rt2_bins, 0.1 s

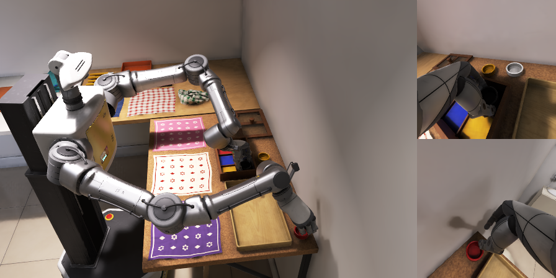R 877 -275 871, 29 18 -94, 53 -85 0, 17, tips 15 27 134, 17 73 135, 7 47 81, -11 43 71. L 680 65 818, 23 -14 -96, -53 -85 0, 29, tips 13 -17 134, 16 -77 135, 7 -48 68, -11 -46 60. Base. Camera 641 -988 1805, -8 78 -63, 100 8 -4

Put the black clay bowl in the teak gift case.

0 128 128 128 128 128 128 213 128 128 128 128 128 128 128 128 128 128 128 128 128 128 127 128 128 128 220 128 128 128 128 128 128 128 128 128 128 128 128 128 128 128
